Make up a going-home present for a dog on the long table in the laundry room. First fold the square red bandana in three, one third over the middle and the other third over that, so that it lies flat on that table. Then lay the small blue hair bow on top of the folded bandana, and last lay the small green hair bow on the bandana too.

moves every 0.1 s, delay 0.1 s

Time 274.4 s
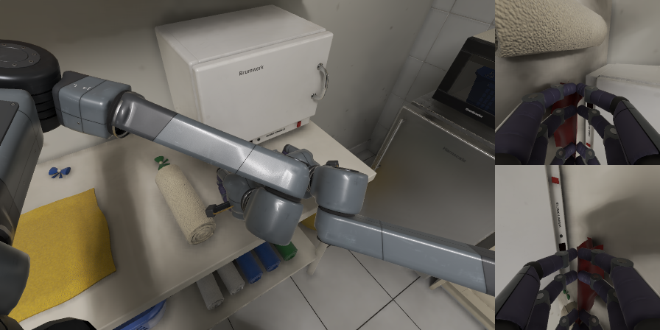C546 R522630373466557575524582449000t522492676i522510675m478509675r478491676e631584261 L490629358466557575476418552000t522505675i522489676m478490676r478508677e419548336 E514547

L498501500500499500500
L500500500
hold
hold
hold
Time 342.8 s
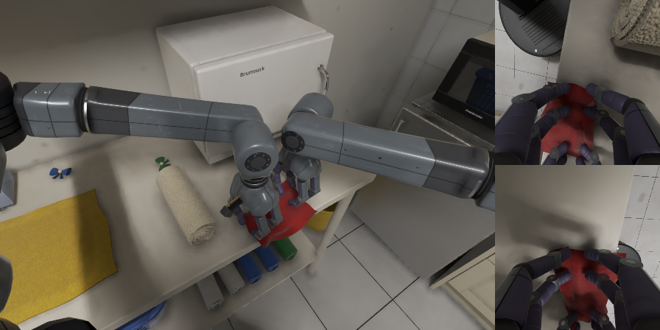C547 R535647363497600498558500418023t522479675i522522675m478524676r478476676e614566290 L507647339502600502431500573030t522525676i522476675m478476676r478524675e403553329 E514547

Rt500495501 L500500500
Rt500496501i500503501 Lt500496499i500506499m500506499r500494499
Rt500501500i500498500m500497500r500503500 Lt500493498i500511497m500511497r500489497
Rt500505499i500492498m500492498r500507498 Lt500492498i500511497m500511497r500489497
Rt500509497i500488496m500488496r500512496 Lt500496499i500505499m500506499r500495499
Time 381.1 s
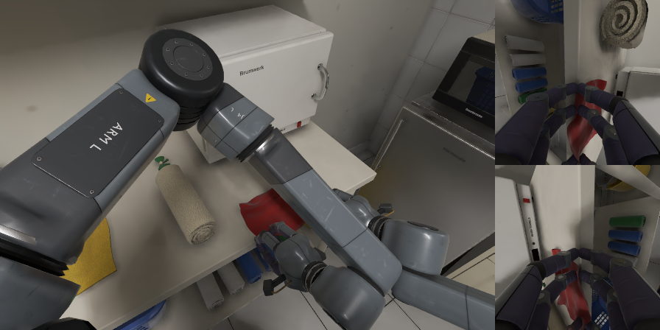C546 R552647350459559570529581449000t522495676i522510677m478511677r478491677e644574226 L515649327459558570471419550000t522507677i522492678m478491678r478508678e477545334 E514547

Lm500511495
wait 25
R497485507498500498500 L497486504497500498500
R497473509495500497500e502489510 L495472506494500497500
R496468509493499496500r500512495e502488511 L492466508494500496500t500491496i500514494
R496467506490500494500t500507497i500487495m500488495r500513495e501487517 L493465507492500495500t500490496i500515493m500512494r500486494
R498461505489500493500t500508496i500486494m500486494r500514494e499483524 L496461506489500494500t500489495i500516492m500514493r500484493
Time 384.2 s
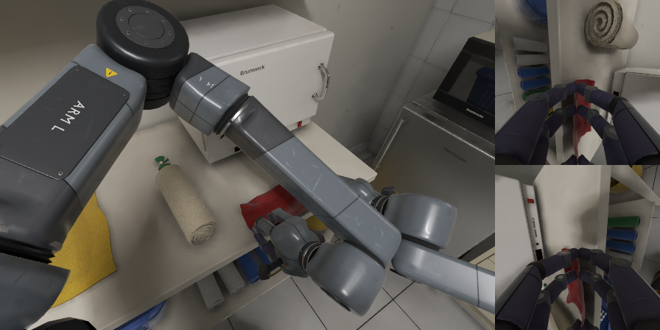C547 R552636353462566564533575442000t522495676i522509676m478511677r478492677e646570229 L513637329462566565467425557000t522506677i522492678m478490677r478508678e467537336 E514547

R498460505488500492500i500485494m500485494r500515493 L496460505488500493500t500488495i500517492m500515493r500483492
R497460505487500492500t500509495i500484493m500484493r500517492 L495459505488500492500t500487494i500518491m500516492r500482491
R497460505487500492500t500510495i500483493m500483493r500518492 L495459505487500492500i500519491m500517492r500481491
R497460505487500492500t500511495i500482492m500481492r500519491 L497459505487500493500t500486493i500521490m500518491r500480490
R498460504487500492500t500512494i500481491m500480491r500520490 L498459504487499493500t500485493i500522489m500520491r500479490
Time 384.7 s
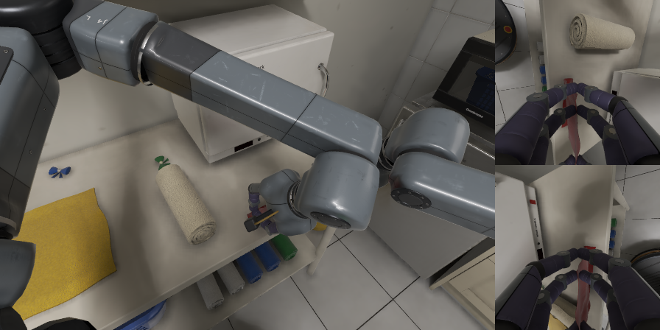C547 R551615355473584547543554428000t522494676i522508676m478511677r478492677e645561243 L511615331473584547458446573000t522506677i522493678m478491677r478507677e437526335 E514547

R500461503488500493500t500513493i500480490m500479490r500521489 L499461503488499493500t500484492i500523488m500521490r500478489e464494489
R500474502492501495500t500514493i500479489m500478489r500522489 L499475502492500496500i500524488m500522490r500477488
R500489501496501498500t500514493i500478489m500477489r500524488 L500491500t500483492i500525487m500523489r500476488
Rt500515492i500477488m500476488r500525487 Lt500482491i500526486m500524488r500475486
R502500501500500500500t500516492i500476487m500474487r500526486 Li500527485m500525487r500473485
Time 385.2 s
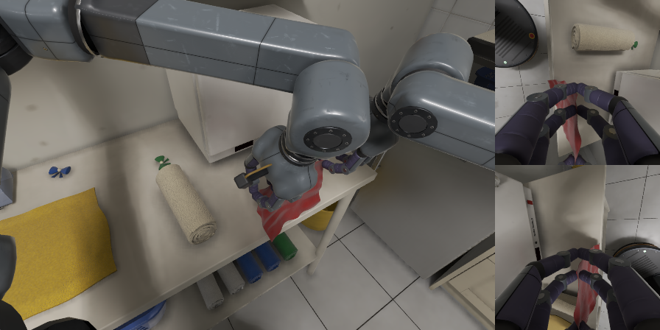C547 R551602355480592533546539420000t522494676i522508676m478511677r478492677e641554257 L511601332480592533454461580000t522506677i522493678m478491676r478507677e422523331 E514547

Rt500517492i500475487m500473487r500527486 Lt500481490i500529484m500526487r500472485
Rt500518491i500474486m500472486r500528485 L499500500t500480490i500530484m500527486r500471484
Ri500473485m500471485r500529484 Lt500479489i500531483m500528485r500470483
Rt500519490i500471484m500470484r500530483 L499500500t500478488i500532482m500529484r500469482
Rt500520489i500470483m500469483r500531482 Li500533481m500530484r500469482
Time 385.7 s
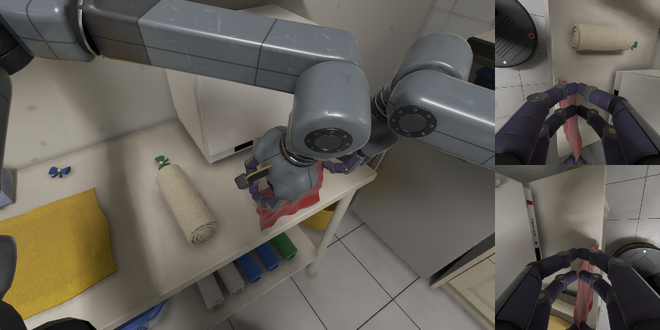C547 R551602355480592533547539420000t522495676i522508676m478511677r478492677e641554257 L511602332480592534454461580000t522506677i522493678m478492676r478506677e422523331 E514547

Ri500469483m500468483r500532482 Lt500477487i500534480m500531483r500468481
Rt500521489i500468482m500467482r500533481 Lt500476487i500535479m500532482r500467480
Rt500522488i500467481m500466481r500534480 Lt500476486i500536478m500533481r500466479
Rt500523487i500466480m500465480r500535479 Lt500475486i500537477m500534480r500465478
hold
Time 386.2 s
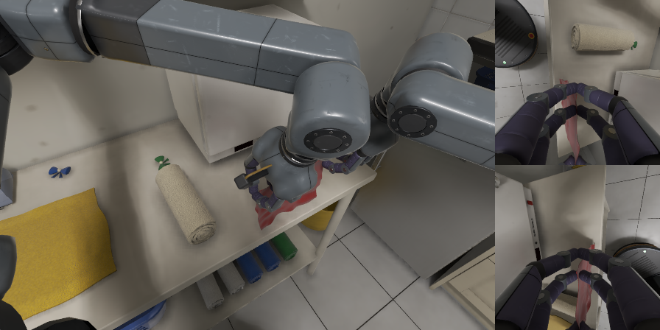C547 R551602355480592534546539420000t522495676i522507676m478511677r478492677e640554257 L511602332480592534454461580000t522505677i522493678m478492676r478506677e422523331 E514547

hold
hold
Lr500465478
hold
hold
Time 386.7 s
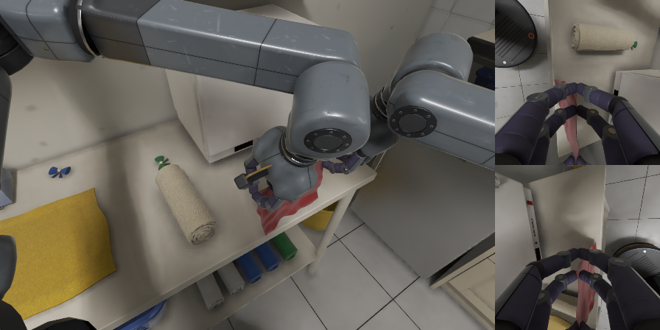C547 R551602355480592534546539420000t522495676i522507676m478511677r478492677e640554257 L511602332480592534454461580000t522505677i522493678m478492676r478506677e422523331 E514547

hold
hold
hold
hold
hold
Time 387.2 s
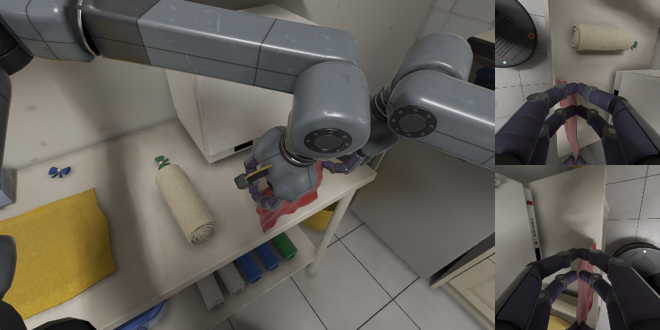C547 R551602355480592534546539420000t522495676i522507676m478511677r478492677e640554257 L511602332480592534454461580000t522505677i522493678m478492676r478506677e422523331 E514547

hold
hold
hold
hold
hold
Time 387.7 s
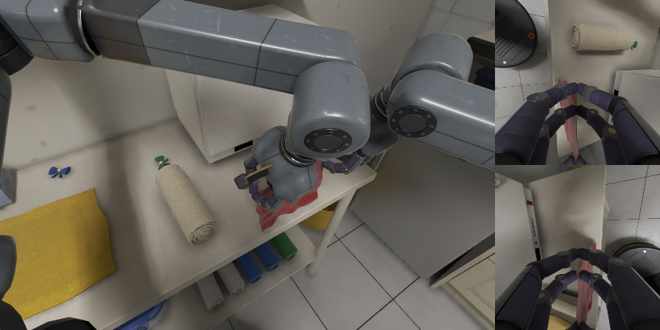C547 R551602355480592534546539420000t522495676i522507676m478511677r478492677e640554257 L511602332480592534454461580000t522505677i522493678m478492676r478506677e422523331 E514547

hold
hold
hold
hold
hold
hold
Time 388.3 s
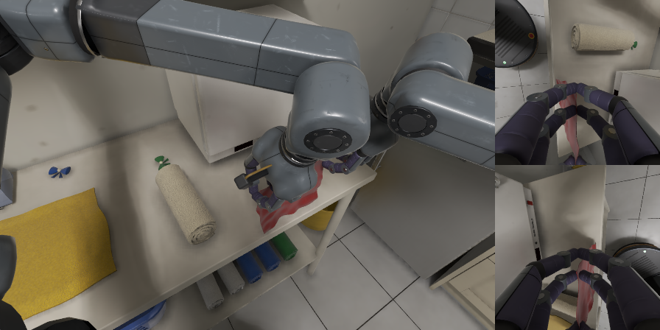C547 R551602355480592534546539420000t522495676i522507676m478511677r478492677e640554257 L511602332480592534454461580000t522505677i522493678m478492676r478506677e422523331 E514547

hold
hold
R493516511498500498500 L493516512497500498500
R487533522495500497500e484506532 L485533524495500497500
R481543531494500497500e477509540 L479542533495500497500
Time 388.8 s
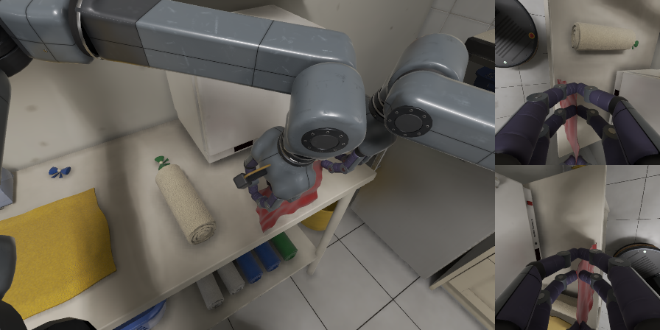C546 R549604358481593533547538420000t522495676i522507676m478511677r478492677e638555261 L510604334481593532453463580000t522505677i522493678m478492676r478506677e419525332 E514547

R479545535496500497500e475514538 L478545536496500497500
R481547530500500500500e479517528 L480547532499500499500
R486543523504500502500 L485544525503500501500
R494526512 L492527513
R499507504 L498508504502500501500
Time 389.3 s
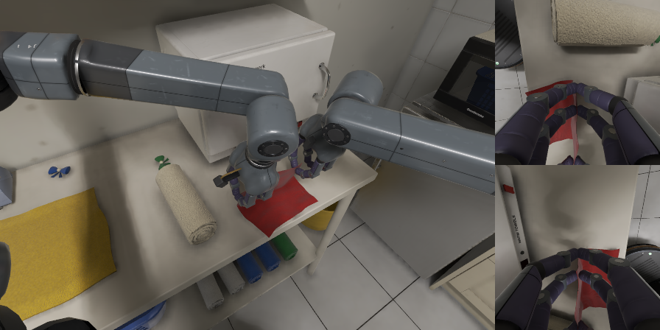C547 R540629373483595527548532418000t522495676i522507676m478511677r478492677e628562277 L500629350483595528452467582000t522505677i522493678m478492676r478506677e410537330 E514547

hold
L499499499
hold
L500500500
L501500500
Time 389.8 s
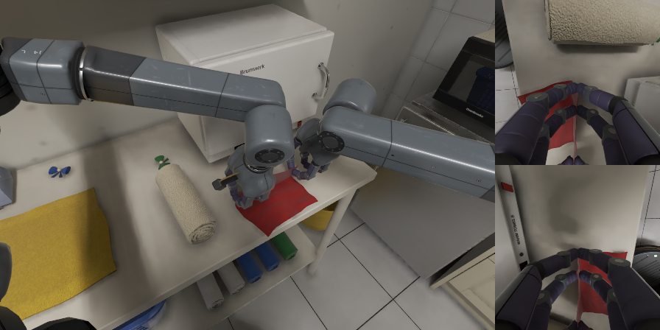C547 R540631374483594529548534419000t522495676i522507676m478511677r478492677e627563278 L499631352482594530453466581000t522505677i522493678m478492676r478506677e409538331 E514547

hold
hold
hold
hold
R501500500
hold
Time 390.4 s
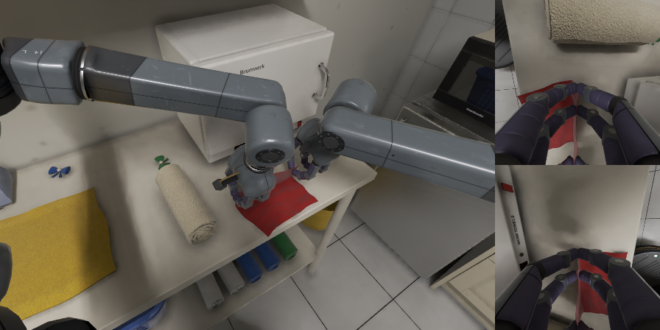C547 R540631374483594529548534419000t522495676i522507676m478511677r478492677e627563278 L499631352482594530453466581000t522505677i522493678m478492676r478506677e410538331 E514547

hold
hold
L500500500
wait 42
R502506499507500504500 L502506497506500503500
R503513499513500508500 L505513495512500507500
R506518497515501509500 L508517492515500509500e543496515
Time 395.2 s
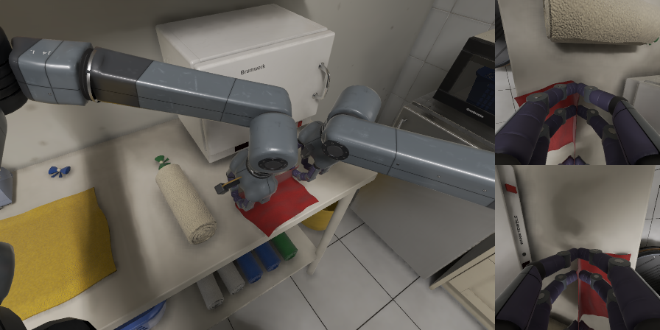C547 R541633374479591535546541421000t522495676i522507676m478511677r478492677e630564275 L500633351480591535454459579000t522505677i522493678m478492676r478506677e413538331 E514547

R507519497516501509500 L509518492516500510500
R505518496516500509500 L507518492515500510500
R504517496515499509500 L505517493514500508500
R503513496511500507500 L504513494511500506500
R503509496507500505500 L504508495507500504500
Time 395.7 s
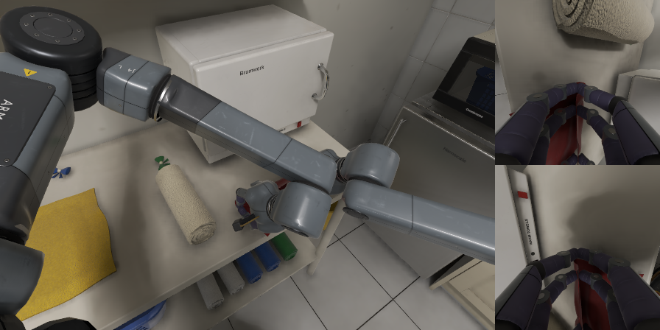C547 R542642373466574558537567436000t522495676i522507676m478511676r478492677e637574258 L503642348466574558463432563000t522505677i522493678m478492676r478505677e437540339 E514547

R502504498504500502500 L502504497503500502500
L500501499
R499500500501500500500
hold
hold
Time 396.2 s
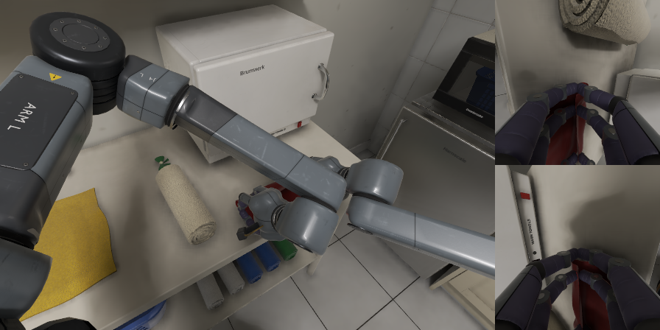C547 R543644373464570562535572440000t522495676i522507676m478511676r478492677e638577254 L504644347464570561465429560000t522505677i522493678m478492676r478505676e444542339 E514547

hold
hold
hold
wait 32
R501503499499500500500 L501503499
R501505498498500499500 L501505498499500499500
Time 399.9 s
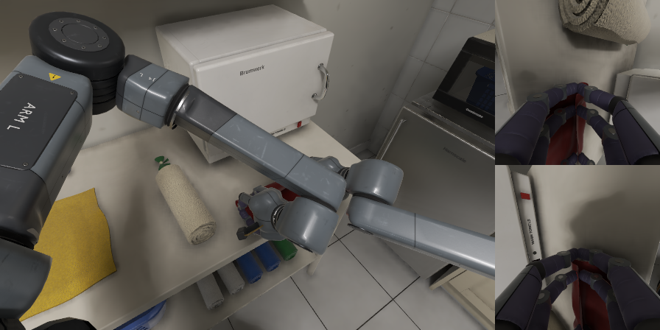C547 R543644373464570562535572440000t522495676i522507676m478511676r478492677e638577254 L504644348464570561465429560000t522505677i522493678m478492676r478505676e443542339 E514547

R501504498498500498500 L501504498498500498500
R501504498498500498500 L501503498498500498500
R501503497 L501502497
R503503495499500500500 L502501496
R505503493 L503501495499501501500
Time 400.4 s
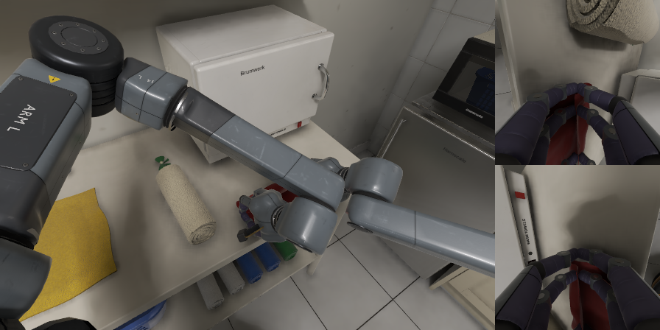C546 R543645372465572560537569438000t522495676i522507676m478510676r478491677e638576254 L505645346465572560463431562000t522505677i522493678m478492676r478506677e443543340 E514547

R506503491 L504501494
R506503490 L504501493
R505503490 L504501493
R505503492 L504501494
R504503493 L503501495
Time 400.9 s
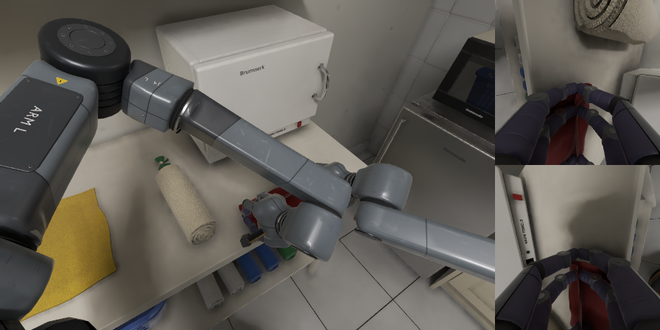C546 R546645367465572560536569437000t522495676i522507676m478510676r478491677e640575250 L507645343466573559463431563000t522505677i522493678m478492676r478506677e445543340 E514547

R503503495
hold
hold
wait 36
R500500500i500467480 L500498501
R500497501t500517491i500473485m500472485r500529484 L499495501t500481489i500530482m500527484r500472483
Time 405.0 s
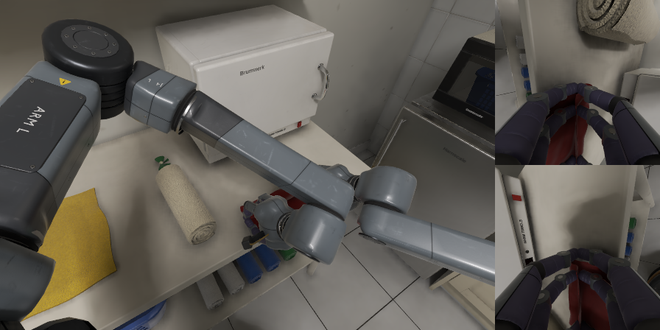C546 R547645366465573559536569437000t522495676i522507676m478510676r478491677e641575248 L507645342466573559463431563000t522505677i522493678m478492676r478506677e446544340 E514547

R499495501t500502496i500491494m500489493r500510493 L498494502t500496495i500510492m500510493r500492493
R498494501t500490499i500507499m500504498r500494498 L499494502t500509499i500493498m500494499r500509499
R499495501t500489500i500510500m500507499r500490499 L499496500t500511500i500489499m500491500r500512500
R501497499m500509501r500489501 L500497499m500490501r500512501
R503499496t500496501i500506501m500505501r500494501 L503499496i500494501m500494501r500507501
